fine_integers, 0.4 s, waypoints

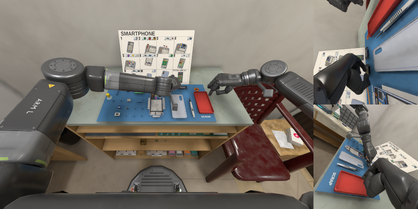R 465 -274 90, 9 33 -94, 25 91 34, 0, tips 21 45 80, 17 48 124, 6 44 75, -10 40 66, -23 39 60. L 553 -75 37, 53 24 -82, -50 86 -8, 0, tips 17 -35 106, 18 -56 108, 6 -44 67, -10 -42 60, -22 -40 54. Base. Head 0 50. Camera 89 -3 495, 61 0 -79, 0 -100 0
46549,-27404,8999,4081,30227,5307,0,2058,4455,8012,1717,4808,12433,581,4383,7456,-1021,4034,6579,-2251,3877,5999,55279,-7534,3733,-6927,24326,1150,24,1712,-3495,10622,1849,-5624,10821,623,-4414,6679,-1028,-4158,5992,-2151,-4028,5448,0,0,0,-17,8744

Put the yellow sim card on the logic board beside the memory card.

46532,-27389,9052,4078,30222,5311,0,2055,4466,8013,1747,4862,12496,579,4310,7504,-1023,4035,6570,-2243,3832,6006,54075,-3904,3711,-12188,22228,2757,0,1725,-3731,10506,1889,-5362,10695,619,-4396,6621,-1050,-4203,5926,-2057,-3999,5376,3,-10,-1,-39,8723
